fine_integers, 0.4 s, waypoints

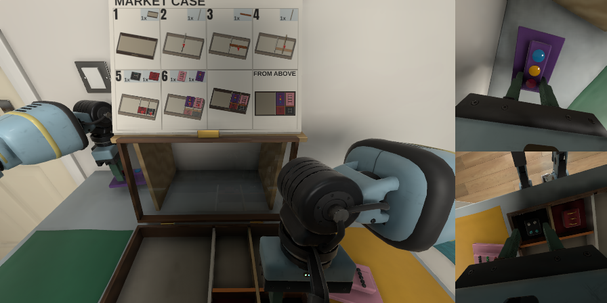R 325 -103 72, -27 0 -96, 2 100 0, 47. L 674 353 59, 0 -2 -100, -98 -18 0, 33. Base. Head 0 32. Camera 237 0 420, 85 0 -53, 0 -100 0
32515,-10330,7192,-242,-28677,4,4746,67353,35349,5856,24028,-20070,164,3277,0,0,0,3,5602

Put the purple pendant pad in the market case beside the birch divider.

34007,-13394,8710,-6348,-28454,-26,5978,59558,38750,8232,22166,-22062,36,1977,-40,6,0,-12,5611
